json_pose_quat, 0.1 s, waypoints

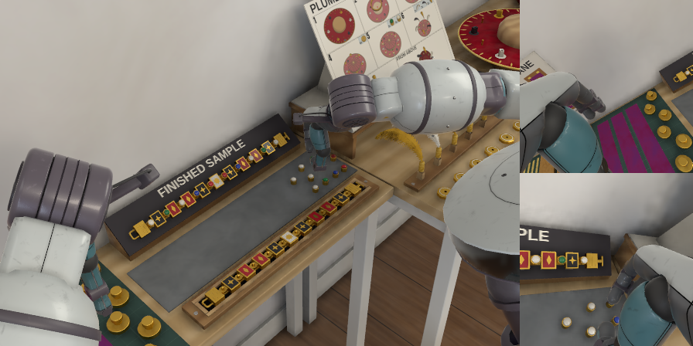R 743 -307 837, 7 10 -99, 78 -63 -1, 15, tips 24 33 133, 26 83 135, 9 54 93. L 641 321 1079, 0 0 -100, -100 0 0, 119, tips 22 14 152, 30 -130 154, 6 -130 154. Base. Camera 72 514 1689, 55 -53 -64, -73 -69 -5
{"right": {"position": [0.743, -0.307, 0.837], "rotation": [0.029, -0.900, -0.432, -0.052], "gripper": 0.015, "thumb": [0.024, 0.033, 0.133], "index": [0.026, 0.083, 0.135], "middle": [0.009, 0.054, 0.093]}, "left": {"position": [0.641, 0.321, 1.079], "rotation": [0.000, -0.707, 0.707, 0.000], "gripper": 0.119, "thumb": [0.022, 0.014, 0.152], "index": [0.030, -0.130, 0.154], "middle": [0.006, -0.130, 0.154]}, "base": [0.000, 0.000, 0.000]}

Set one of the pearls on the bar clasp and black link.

{"right": {"position": [0.749, -0.306, 0.836], "rotation": [0.027, -0.907, -0.416, -0.053], "index": [0.026, 0.082, 0.135]}, "left": {"position": [0.642, 0.321, 1.079]}, "base": [0.000, 0.000, 0.001]}
